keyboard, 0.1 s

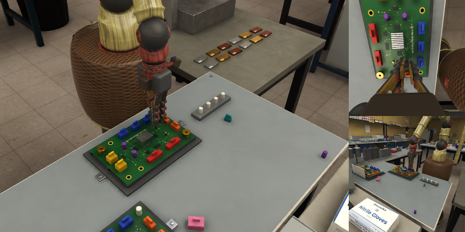R -49 660 773, 0 100 0, -71 0 71, 10. Base. Camera 1610, 1 65 76, 100 -1 0

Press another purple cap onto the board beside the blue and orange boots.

> f2 x10
